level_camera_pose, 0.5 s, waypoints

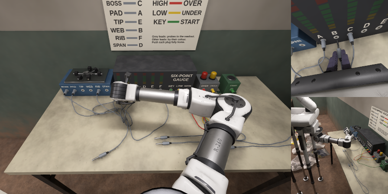R -94 501 529, 0 74 67, 100 -1 1, 12. Base. Head 20 44. Camera 1354, 0 69 72, 100 0 0
R476625382500574567600499501012 B500500500 E500500

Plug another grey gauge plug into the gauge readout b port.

R476625389500575566600499501000
